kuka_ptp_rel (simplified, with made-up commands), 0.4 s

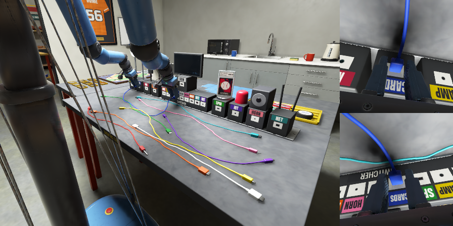R joints -37 23 58 -16 -61 42, 560 74 64, 42 1 -91, -1 100 1, 30. L joints 33 17 66 16 -62 -37, 557 461 62, 44 0 -90, -1 100 -1, 30. Torso joints 831. Base. Camera -172 -624 377, 65 65 -39, 71 -71 -1

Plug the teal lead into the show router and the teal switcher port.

R: PTP_REL {A1 -0.21, A2 -3.66, A3 10.38, A4 0.45, A5 -6.72, A6 -0.73}
L: PTP_REL {A1 -0.27, A2 -4.37, A3 11.51, A4 -2.55, A5 -5.78, A6 6.49}
